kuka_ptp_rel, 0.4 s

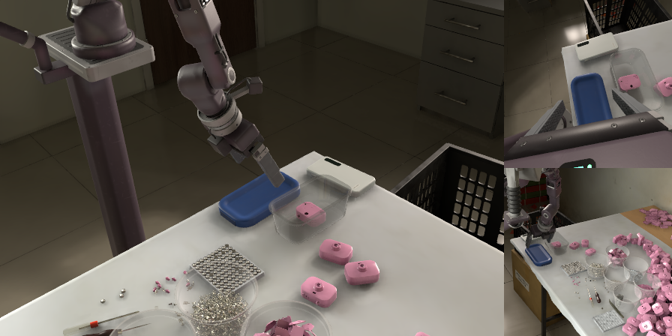R joints 6 62 14 110 59 17 -147, 444 119 88, 0 45 -89, 100 0 0, 106. Camera 1175 -455 710, -66 51 -56, 64 77 -6

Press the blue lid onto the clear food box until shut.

PTP_REL {A1 1.80, A2 5.27, A3 2.03, A4 -2.61, A5 0.13, A6 -2.86, A7 -2.60}
